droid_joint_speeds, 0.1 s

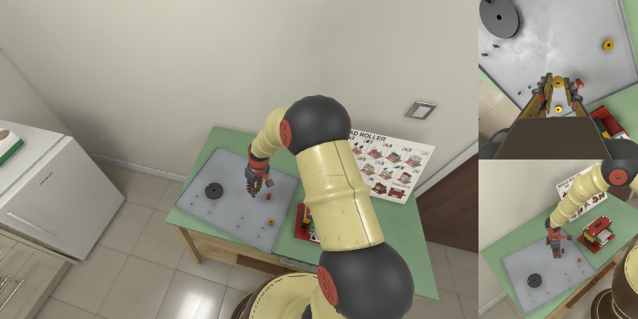R joints -9 18 40 92 1 30 -23, 554 84 102, 0 1 -100, 52 -86 0, 25. Torso joints 349. Base. Camera 55 188 974, 61 -4 -79, -6 -100 0

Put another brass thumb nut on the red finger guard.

[0.14, -0.20, 0.04, 0.19, 0.11, -0.06, -0.95, 0.99, 0.000, 0.000, 0.000, 0.00]
